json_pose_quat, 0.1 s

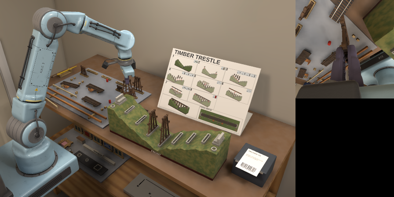R 532 -87 172, 1 0 -100, -56 -83 -1, 5. Base. Camera -320 -912 851, 64 53 -55, 63 -78 -2
{"arm": {"position": [0.532, -0.087, 0.172], "rotation": [0.003, -0.956, 0.293, -0.003], "gripper": 0.005}, "base": [0.000, 0.000, 0.000]}

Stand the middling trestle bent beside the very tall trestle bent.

{"arm": {"gripper": 0.000}, "base": [0.000, -0.030, 0.000]}
